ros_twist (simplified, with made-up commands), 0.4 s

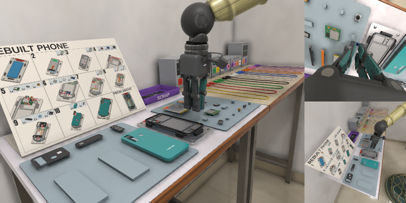R 700 -197 940, 7 -1 -100, 2 100 -1, 10. Camera 370 319 1140, 67 -69 -29, -73 -68 -7

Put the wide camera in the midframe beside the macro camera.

twist: {linear: {x: 0.158, y: 0.156, z: -0.002}, angular: {x: 0.00, y: 0.00, z: 0.00}}
gripper: {position: 0.009}
